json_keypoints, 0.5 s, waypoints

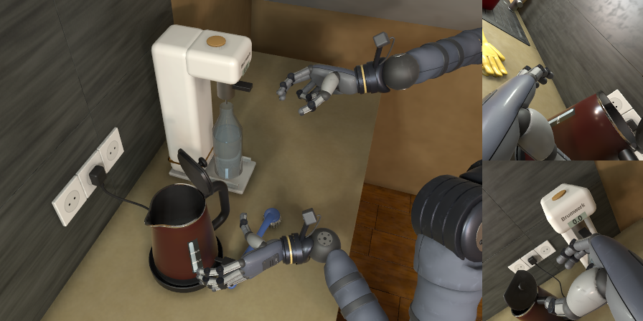R 468 261 378, -14 92 -37, 99 15 0, 52, tips 15 14 125, 24 81 126, 6 80 125, -10 40 66, -21 39 59. L 355 492 162, 84 54 -8, 55 -84 0, 96, tips 15 36 107, 22 -129 107, 4 -130 109, -13 -130 105, -31 -125 84. Camera -131 670 932, 63 -30 -71, -43 -90 0
{"right": {"points": [485.0, 151.1, 422.8, 432.3, 255.7, 378.1, 503.4, 266.8, 378.3], "thumb": [15.0, 13.5, 124.8], "index": [23.8, 80.5, 125.5], "middle": [5.9, 80.3, 125.1], "ring": [-9.7, 40.3, 66.1], "little": [-21.2, 38.5, 59.1]}, "left": {"points": [255.1, 426.8, 171.7, 386.9, 443.4, 161.6, 323.7, 540.7, 162.0], "thumb": [14.9, 36.0, 106.6], "index": [21.6, -129.4, 106.8], "middle": [4.0, -130.3, 108.5], "ring": [-12.6, -130.4, 104.7], "little": [-30.9, -124.7, 83.7]}}

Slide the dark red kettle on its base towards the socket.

{"right": {"points": [485.7, 151.8, 422.3, 432.8, 256.2, 377.6, 504.3, 267.4, 377.7], "thumb": [15.0, 13.6, 124.8], "index": [23.8, 81.3, 125.5], "middle": [5.9, 80.9, 125.0], "ring": [-9.7, 40.4, 66.3], "little": [-20.7, 38.6, 58.5]}, "left": {"points": [318.3, 467.7, 165.9, 450.1, 484.3, 155.5, 386.9, 581.6, 155.9], "thumb": [14.9, 23.6, 117.3], "index": [20.6, -117.4, 116.8], "middle": [4.0, -118.3, 118.5], "ring": [-12.6, -118.5, 114.7], "little": [-27.9, -115.7, 93.7]}}
